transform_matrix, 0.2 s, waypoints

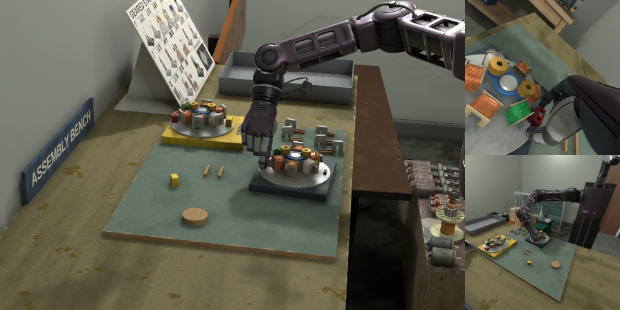R 481 -277 50, -2 1 -100, 4 100 1, 21, tips 13 16 104, 13 62 105, 6 36 59, -8 35 51, -18 33 47. Base. Camera 245 1136 734, 19 -88 -43, -97 -22 3
matrix: -0.999 0.044 -0.024 0.481 0.044 0.999 0.013 -0.277 0.024 0.012 -1.000 0.050; gripper: 0.021; thumb: 0.013 0.016 0.104; index: 0.013 0.062 0.105; middle: 0.006 0.036 0.059; ring: -0.008 0.035 0.051; little: -0.018 0.033 0.047
base: 0.000 0.000 0.000

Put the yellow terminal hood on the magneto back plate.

matrix: -0.999 0.042 -0.020 0.484 0.042 0.999 0.011 -0.276 0.021 0.010 -1.000 0.063; gripper: 0.020; thumb: 0.012 0.016 0.104; middle: 0.006 0.036 0.061; ring: -0.008 0.033 0.055; little: -0.018 0.033 0.050
